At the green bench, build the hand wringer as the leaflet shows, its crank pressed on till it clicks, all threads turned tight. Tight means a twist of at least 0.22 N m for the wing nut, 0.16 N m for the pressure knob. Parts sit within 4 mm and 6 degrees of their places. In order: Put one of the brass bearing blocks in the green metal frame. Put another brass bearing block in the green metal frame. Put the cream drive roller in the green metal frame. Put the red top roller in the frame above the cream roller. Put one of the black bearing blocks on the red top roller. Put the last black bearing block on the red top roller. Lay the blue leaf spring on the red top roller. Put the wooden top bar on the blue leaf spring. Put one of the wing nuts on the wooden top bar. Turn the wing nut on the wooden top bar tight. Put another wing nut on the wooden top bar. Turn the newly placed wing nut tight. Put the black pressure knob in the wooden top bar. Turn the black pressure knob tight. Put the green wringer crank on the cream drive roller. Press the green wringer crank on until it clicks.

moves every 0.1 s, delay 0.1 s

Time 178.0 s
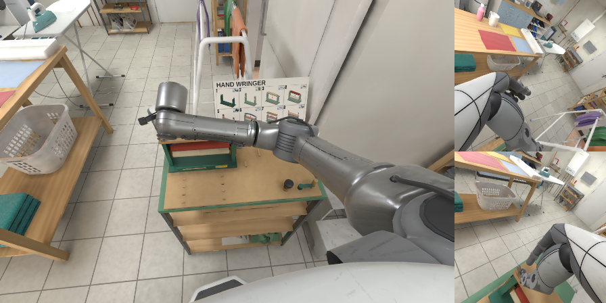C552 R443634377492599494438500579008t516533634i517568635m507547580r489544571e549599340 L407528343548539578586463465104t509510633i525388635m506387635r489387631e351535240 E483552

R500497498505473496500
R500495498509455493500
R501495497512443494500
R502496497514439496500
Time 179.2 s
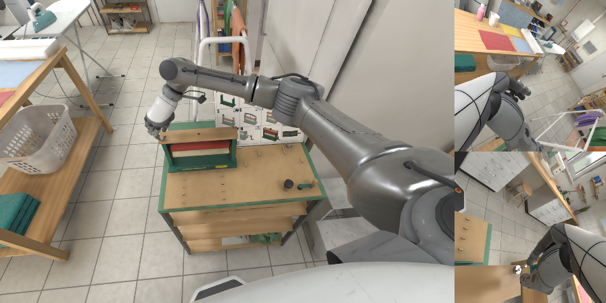C552 R444633377465592517458500409008t516533634i517568635m507547580r489544571e544577349 L407528343548539578586463466104t509510633i525388635m506387635r489387631e351535240 E483552

R502510498
R501512496499504498500
R501510496498530492500e527511503
R501504496497548488500
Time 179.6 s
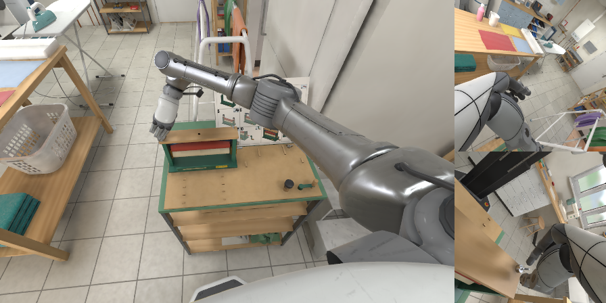C552 R444636377453588504490500401008t516533634i517568635m507547580r489544571e534578346 L407528343548539578586463466104t509510633i525388635m506387635r489387631e352535240 E483552

R500499496494556488500
R497497496491558490500
R496498498489557492500i500499500
R496498499488557495500e511518494
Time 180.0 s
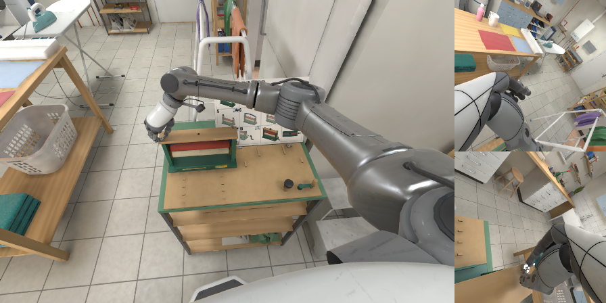C552 R444638377481596522426501432009t516533635i517569635m507547580r489544571e548580349 L407528343548539578586463465104t509510633i525388635m506387635r489387631e350535240 E483552

R497499501487558497500e506529489
R499499502486560500500
R501499502486561503500
R502499502487561506500t500502499
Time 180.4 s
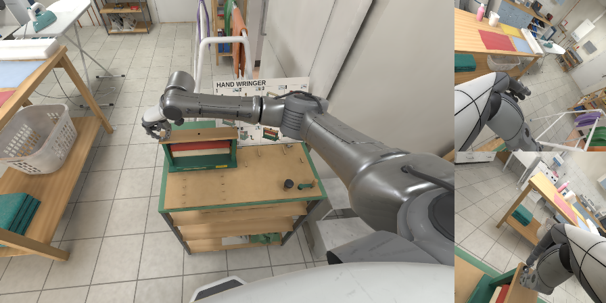C552 R443637377501600509400501507009t516533635i517568635m507547580r489544571e552588346 L407528343548539578586463465104t509510633i525388635m506387635r489387631e351535240 E483552

R503500501489561508500
R504500501490562511500t500501500
R505500499493562513500i499499500
R505501498495561514500e473533469
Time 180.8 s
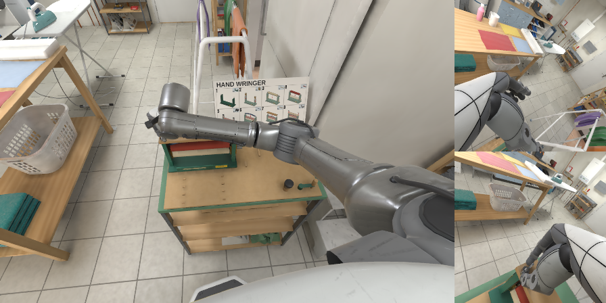C552 R444637377487599492449500586008t516533634i517568635m507547580r489544571e546608333 L407528343548539578586463465104t509510633i525388635m506387635r489387631e351535240 E483552

R504501497498558513500e469524472
R504500497501548511500e469517476
R503500497502534507500
R502500498501518503500
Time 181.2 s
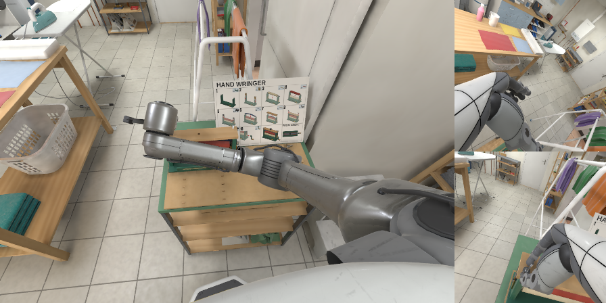C552 R444637377469595504514501599008t516533635i516568636m507547580r489544571e538615325 L407528343548539578586463465104t509510633i525388635m506387635r489387631e351535240 E483552

hold
Rt500501499
hold
R502499499500496499500i499500500
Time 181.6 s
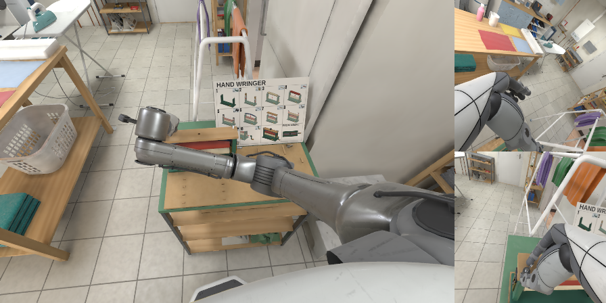C552 R444638377467594510529500596008t516533634i516567636m507547580r489544571e534617322 L407528344548539578586463465104t509510633i525388635m506387635r489387631e351535240 E483552

R501496500500486497500
R501493501500472493500t500501500
R500491502500456489500t500500501e527475530
R499491502501445487500i500500499e530465536
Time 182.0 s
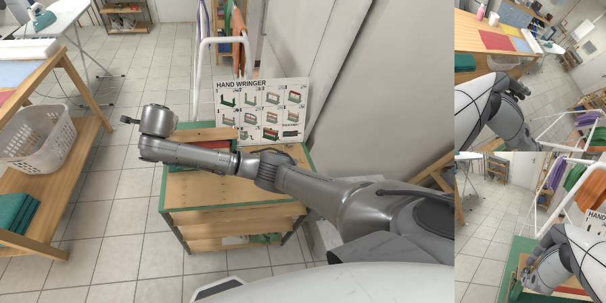C552 R444637377473596502503499600007t516534634i516568636m507547580r489544571e541612329 L407528344548539578586463465104t509510633i525388635m506387635r489387631e351535240 E483552

R499490501504440486500i500500499e527459536
R499490499507439488500i500501500e521457533
R499490498510438490500i500501501
R499491497511439492500
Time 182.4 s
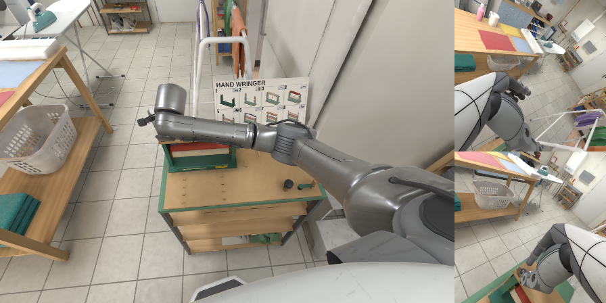C552 R443634377494600495435500576007t516534635i517567635m507547580r489544571e549600339 L407528343548539578586463465104t509510633i525388635m506387635r489387631e351535240 E483552

R501494497513439495500
R502497497514440499500
R504498497514440502500
R504498497513441504500
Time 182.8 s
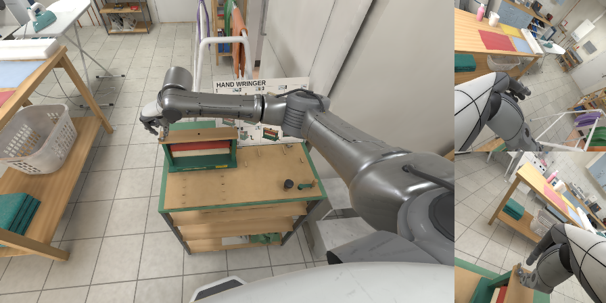C552 R444633377501599513400501501008t516534635i517568636m507547580r489544571e553584347 L407528343548539578586463465104t509510633i525388635m506387635r489387631e351535240 E483552

R505498499511442507500
R505499499510442509500
R505499500508441511500
R504500501506441513500
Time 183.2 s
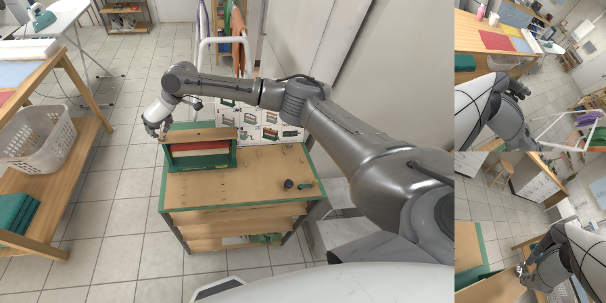C552 R444633377477595522431501427008t516534635i517568636m507547580r489544571e549578349 L407528343548539578586463465104t509510633i525388635m506387635r489387631e351535240 E483552

R503503501503450512500
R502507499501466508500
R501511497500492501500
R500511496499517495500
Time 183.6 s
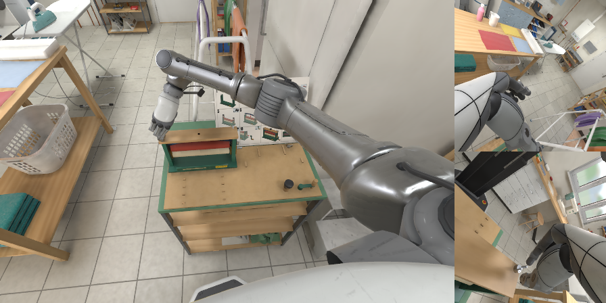C552 R444635377452588503495500400008t516534635i517568636m507547580r489544571e533577346 L407528343548539578586463466104t509510633i525388635m506387635r489387631e351535239 E483552

R501507496497539490500
R500501496495553488500e540506506
R498498497492558488500
R496497497490557491500t500500499i500498499
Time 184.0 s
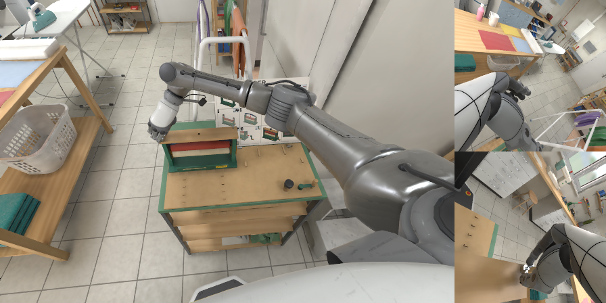C552 R444638377469593518450500413009t516533635i517569636m507547580r489544571e544581348 L408528343548539578586463465104t509510633i525388635m506387635r489387631e351535240 E483552

R496498499489556494500
R497498500488557496500
R499498501487559499500
R500498502486560501500t500501500i499499500
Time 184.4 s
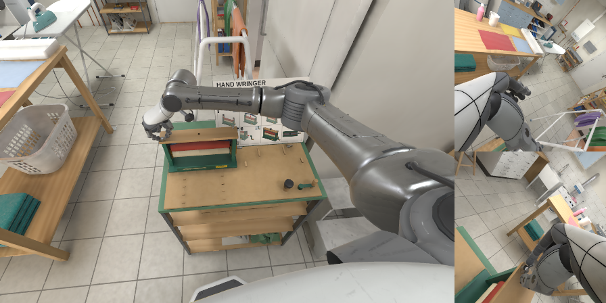C552 R444638377497599516403501476008t516533634i517568635m507547580r489544571e552581348 L407528343548539578586463465104t509510633i525388635m506387635r489387631e351535240 E483552

R501499502486561505500
R502499501488561507500
R504500501489562510500
R504500500491562512500
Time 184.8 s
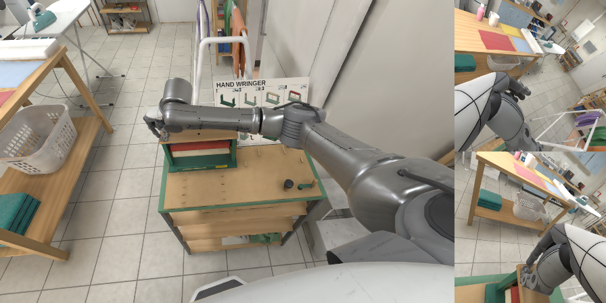C552 R443638377498600496417500557008t516533634i516568635m507547580r489544571e552594342 L407528343548539578586463465104t509510633i525388635m506387635r489387631e351535240 E483552

R505500499494561513500
R505500497497561514500
R504501497500553512500
R503501496501541509500e470517476
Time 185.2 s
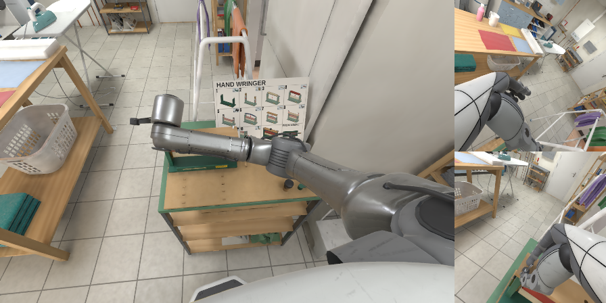C552 R444637377475597497489501599008t516533634i516567635m507547580r489544571e543611330 L407528343548539578586463465104t509510633i525388635m506387635r489387631e351535240 E483552

R503500497502525505500
hold
R502500499501503500500
R502500499500501500500
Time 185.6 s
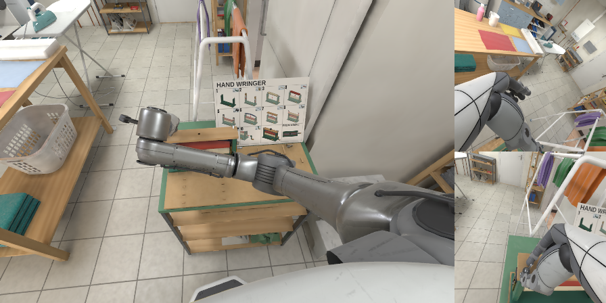C552 R444638377467594510528500596008t516533634i516567635m507547580r489544571e536616323 L407528344548539578586463465104t509510633i525388635m506387635r489387631e351535240 E483552

hold
hold
R501496500500488497500
R500493501499474493500t500502499i500497499
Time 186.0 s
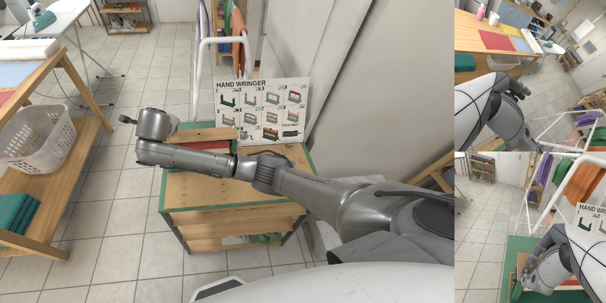C552 R444638377467594509528500596008t516533634i516568635m507547580r489544571e536616324 L407528343548539578586463465104t509510633i525388635m506387635r489387631e351535240 E483552

R500491502500458490500t501509498i502490497m500500498r500500498e526477528
R499491502501447487500t501515496i502485495m500500496r500500497e530466535
R499490501504440486500t499497501i499503501m500500501r500500501
R499489500506439487500t499496501i499505502m500500502r500500502
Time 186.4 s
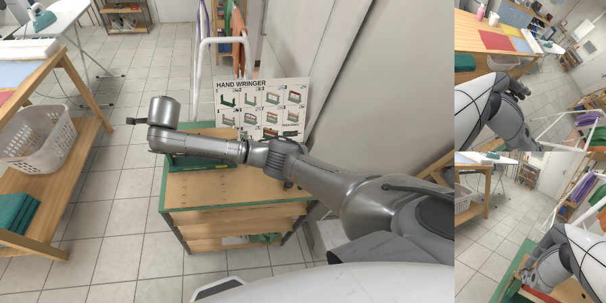C552 R444636377480598496477499597000t517541632i518558633m507547578r489544569e544608332 L407528344548539578586463465104t509510633i525388635m506387635r489387631e351535240 E483552

R499490498509439489500t499493502i499509503
R499492497511439492500
R501494497513438495500
R503496497514439498500
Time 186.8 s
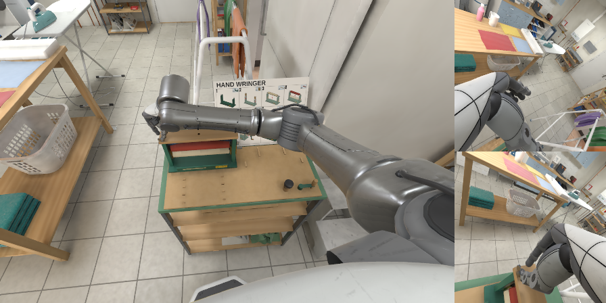C552 R443633377502600503407501536005t516536634i517566635m507547580r489544571e552588346 L407528343548539578586463465104t509510633i525388635m506387635r489387631e351535240 E483552

R504497498514440501500
R504498498513441504500
R504498498512443506500
R504498498510444508500
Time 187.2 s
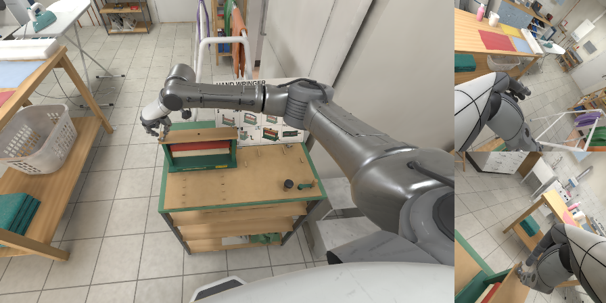C552 R444633377493598520407501464005t516535634i517566636m507547580r489544571e553579349 L407528343548539578586463465104t509510633i525388635m506387635r489387631e351535240 E483552

R505498500508442510500
R505500501506441512500
R504502501504448512500
R502506501502460510500
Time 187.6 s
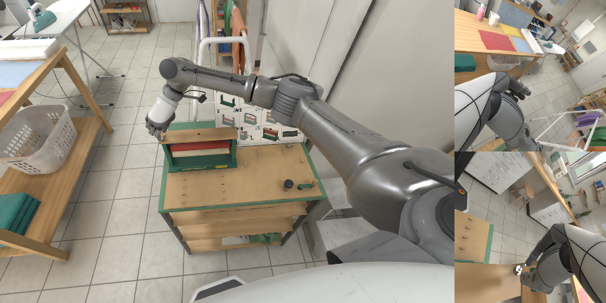C552 R444633377460591513470500405005t516535634i517566636m507547580r489544571e539577348 L407528343548539578586463466104t509510633i525388635m506387635r489387631e351535240 E483552

R502510499500482504500
R501512496499506498500
R501509496499528493500
R500502497498542490500e537507506
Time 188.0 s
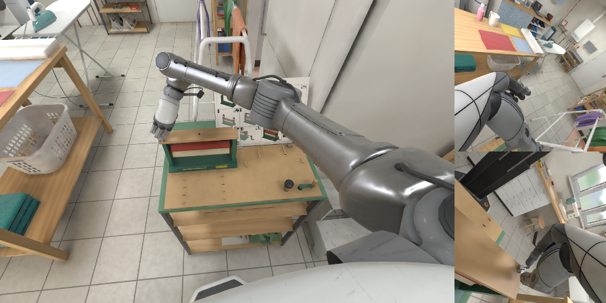C552 R445638377455589507484499401005t516535634i517566636m507547580r489544571e538580347 L407528343548539578586463465104t509510633i525388635m506387635r489387631e352535240 E483552

R499498496495548489500
R498497496493550490500i499499500
R497498498491551492500
R497498499490551494500
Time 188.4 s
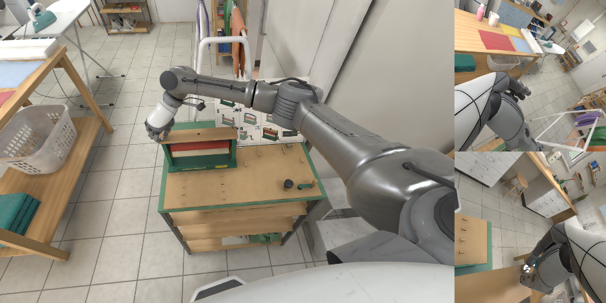C552 R444638377481596522426501432007t516534634i517567636m507547580r489544571e549579349 L407528343548539578586463465104t509510633i525388635m506387635r489387631e351535240 E483552

R498498500489551497500
R499498501489551498500
R500498501490544500500i500499499
R500498501493534501500t500502500
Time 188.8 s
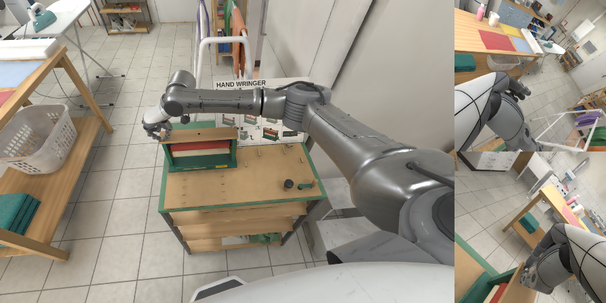C552 R444638377499599513401501489007t516534634i516567636m507547580r489544571e552582348 L407528343548539578586463465104t509510633i525388635m506387635r489387631e351535240 E483552

R501499501495527502500i500498499
R501499501495525502500
R502499501495525502500
R502499501495525503500t501504499
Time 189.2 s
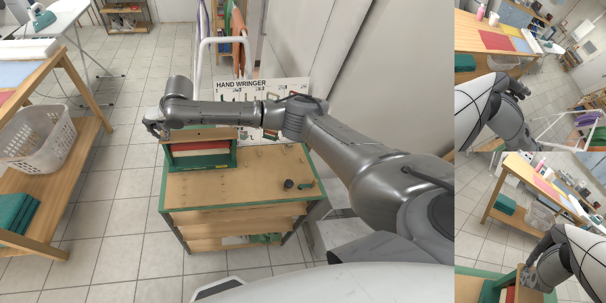C552 R443638377501600502407500536008t516533635i517566635m507547580r489544571e552590345 L407528343548539578586463465104t509510633i525388635m506387635r489387631e351535240 E483552

R503499501495525503500
R503499501495525504500
R503499501496525504500t501505499
R503499500496525504500
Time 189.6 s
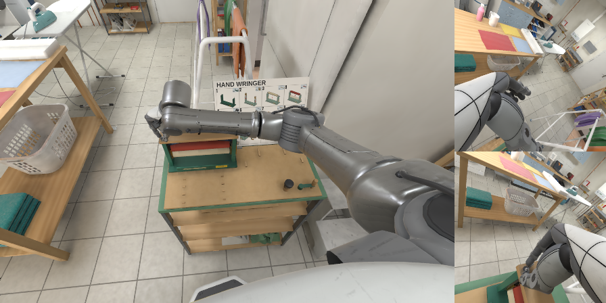C552 R444638377495600495424500566008t516533635i517566635m507547580r489544571e551597341 L407528343548539578586463465104t509510633i525388635m506387635r489387631e351535240 E483552

R503499500497525504500t501506498
R503499500497524505500t501507498i498498500
R503499500498518503500t501508498e493508494
hold
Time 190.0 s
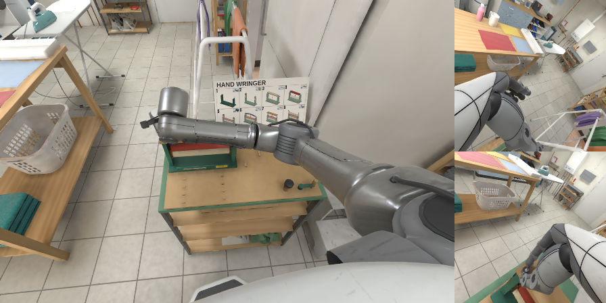C552 R444638377487599492450500587009t515532635i517566636m507547580r489544571e549603337 L407528343548539578586463465104t509510633i525388635m506387635r489387631e351535240 E483552

Rt502509498
R503499500500501500500t502510497
Rt502511497
Rt502511497
Rt502512497i498499499
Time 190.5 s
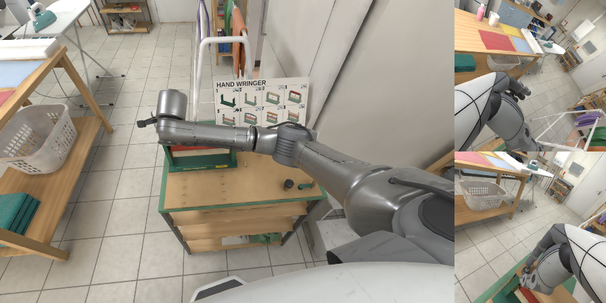C552 R444638377486599493454500589009t515532635i517566636m507547580r489544571e549603337 L407528344548539578586463465104t509510633i525388635m506387635r489387631e351535240 E483552

R502499500500499499500
R502498500500497499500t502513497
R502496500501494499500
R502493500501492498500t502512497i498500499
R502487500501491498500t502510497i498501499
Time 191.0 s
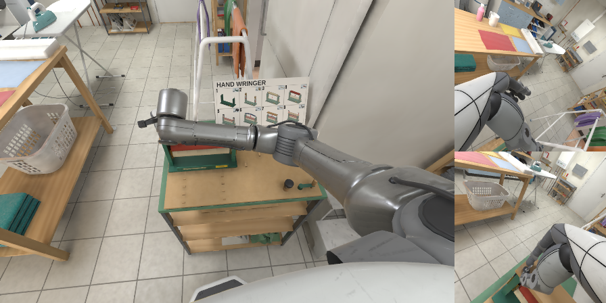C552 R444637377488599493448500585007t516534634i517567635m507547580r489544571e550602338 L407528344548539578586463465104t509510633i525388635m506387635r489387631e351535240 E483552

R502481500501492498500t502508497
R501479499501494499500t501506498i498499499
R500484498500496499500t499494501i499501500
R500490498t498491503
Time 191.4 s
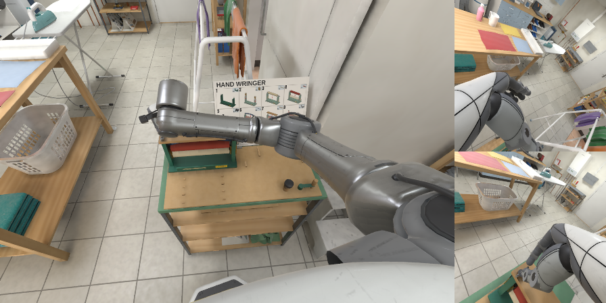C552 R444631377491599493440500580000t517542632i517568635m507547580r489544571e550597341 L407528343548539578586463465104t509510633i525388635m506387635r489387631e351535240 E483552

R501495499t499491502i500501500
hold
hold
R509499500500501501500i500500501
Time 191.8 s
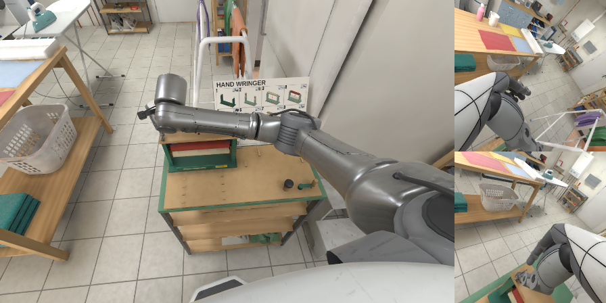C552 R444629377492599493439501579009t516533634i517568635m507547580r489544571e550596341 L407528343548539578586463465104t509510633i525388635m506387635r489387631e351535240 E483552

R519499502500503501500
R534500505500506502500
R545499507500508503500
R554500509499510503500e545506494
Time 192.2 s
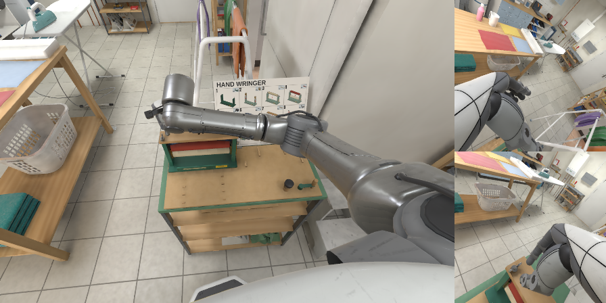C552 R453630379489599494444499583009t516533634i517568636m507547580r489544571e561599340 L407528343548539578586463465104t509510633i525388635m506387635r489387631e351535240 E483552

R557499510499510503500
R559500510499510503500
R559500509499511503500
R558500510499511503500
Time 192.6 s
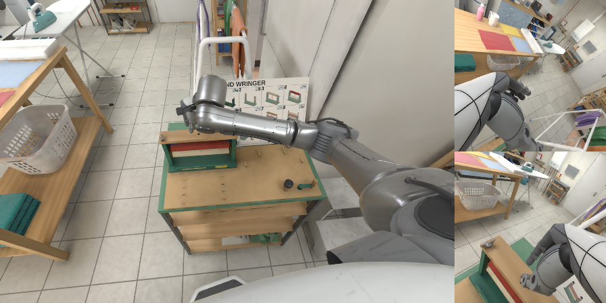C552 R475630383483598495456497590009t516533634i517568636m507547580r489544571e580602335 L407528343548539578586463465104t509510633i525388635m506387635r489387631e351535240 E483552

R558499510499511503500e544498485
R558500510499510502500
R558499510499510503500
R558500510499510503500
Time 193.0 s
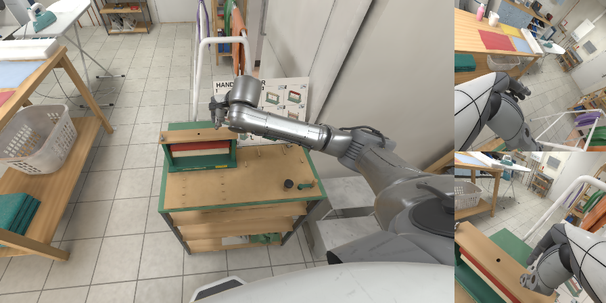C552 R498630387478598497471497596009t516533634i517568636m507547580r489544571e599601327 L407528343548539578586463465104t509510633i525388635m506387635r489387631e351535240 E483552

R558500510499511503500
R558500509499511503500e537491479
R557500509499511503500e536489479
R556501509500510502500
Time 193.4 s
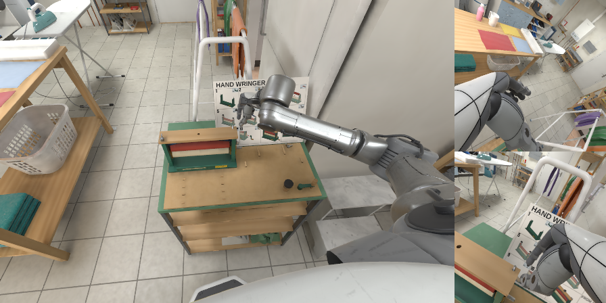C552 R519630391474596498484497599009t516533634i517568636m507547580r489544571e611599320 L407528343548539578586463465104t509510633i525388635m506387635r489387631e350535240 E483552

R555505509500510502500
R552514508500510503500
R548523508499509503500
R544532507499508502500
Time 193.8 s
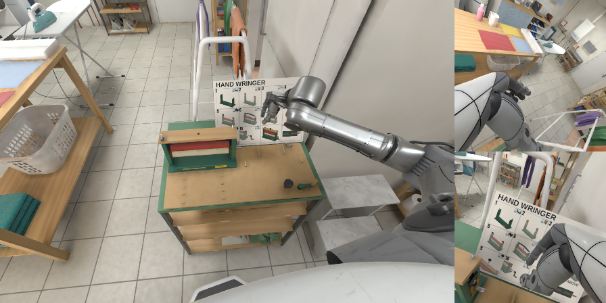C552 R541632396470595502498497600009t516533634i517568636m507547580r489544571e624596310 L407528344548539578586463465104t509510633i525388635m506387635r489387631e350535240 E483552

R542537507500508502500
R541540506500508502500
R540540505500508502500e503511482
R540539506500508502500
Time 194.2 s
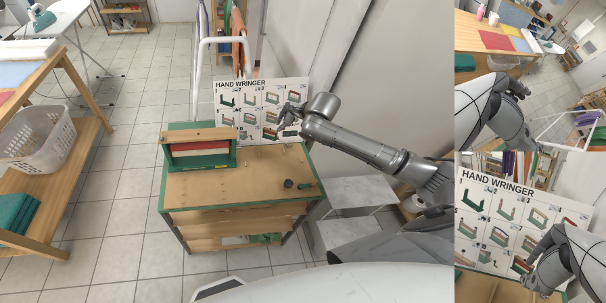C552 R560649399466594505511499599009t516533634i517568636m507547580r489544571e629601299 L407528344548539578586463465104t509510633i525388635m506387635r489387631e350535240 E483552

R540539506500508502500
R538538505500507502500
R536535505501507501500
R527526504501505501500
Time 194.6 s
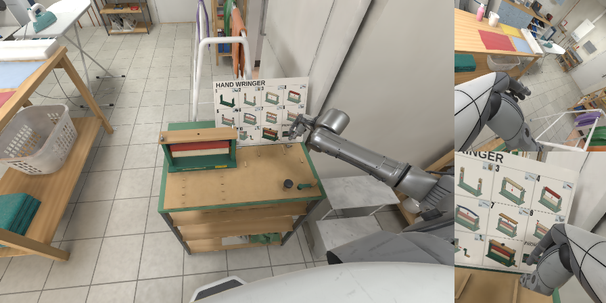C552 R576665402464593507521501598009t516533634i517568636m507547580r489544571e628605294 L407528344548539578586463465104t509510633i525388635m506387635r489387631e350535240 E483552

R518517502500504500500
R508507501
hold
R499499499501500500500
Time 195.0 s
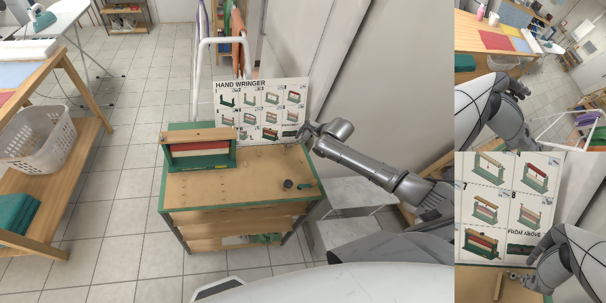C552 R583672403464593509525501597009t516533634i517568636m507547580r489544571e627607293 L407528344548539578586463465104t509510633i525388635m506387635r489387631e350535240 E483552

hold
hold
hold
hold
R499499499
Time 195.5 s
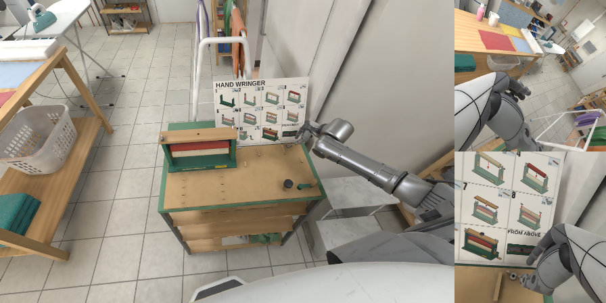C552 R583672403464593509525500597009t516533634i517568636m507547580r489544571e627607292 L407528344548539578586463465104t509510633i525388635m506387635r489387631e350535240 E483552

R498499499
hold
hold
hold
R499502499
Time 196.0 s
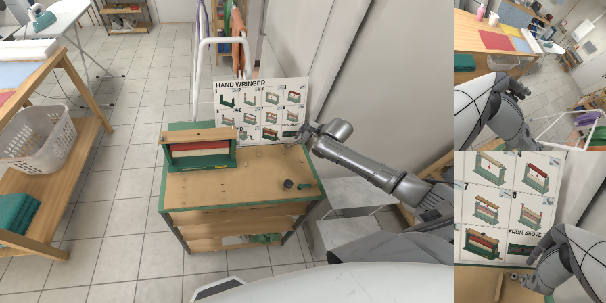C552 R582672403464593509525500597009t516533634i517568636m507547580r489544571e627608292 L407528344548539578586463465104t509510633i525388635m506387635r489387631e350535240 E483552

R499507499
R497513499
R496517500
R496518500
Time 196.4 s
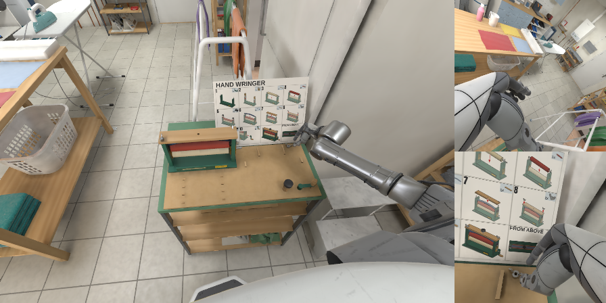C552 R581677404463593509525500597009t516533634i517568636m507547580r489544571e624611293 L407528344548539578586463465104t509510633i525388635m506387635r489387631e350535240 E483552

R497516500
R498512499
R499507499
R499503499
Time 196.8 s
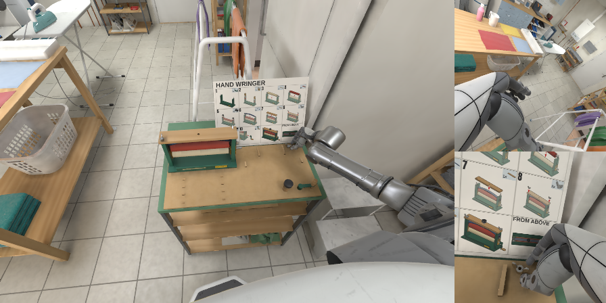C552 R580682404464593509525500597009t516533634i517568636m507547580r489544571e621613293 L407528344548539578586463465104t509510633i525388635m506387635r489387631e350535240 E483552

hold
hold
Rt500501501i500497500
Rt501504501i501494500
Ri501494500
